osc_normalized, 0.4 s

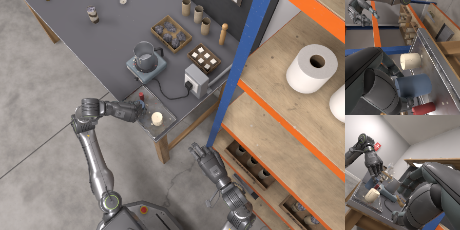R 523 110 144, 17 72 -67, 5 67 74, 42, tips 18 26 148, 28 86 149, 7 86 149, -12 48 79, -26 46 72. L 491 457 86, 75 17 -64, -22 98 0, 28, tips 18 -24 148, 18 -86 149, 8 -54 75, -12 -51 67, -26 -49 61. Camera 267 -63 1448, 22 26 -94, 74 -67 -2

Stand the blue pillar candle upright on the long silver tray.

[0.000, -0.001, 0.000, 0.000, 0.000, 0.000, 0.26, 0.000, 0.000, 0.000, 0.000, 0.000, 0.000, 0.000, 0.000, 0.000, 0.000, 0.000, 0.000, 0.000, 0.000, 0.000, 0.103, -0.025, -0.049, -0.010, -0.009, -0.167, 0.78, 0.000, 0.000, 0.000, 0.000, 0.000, 0.000, 0.000, 0.000, 0.000, 0.000, 0.000, 0.000, 0.000, 0.000, 0.000]
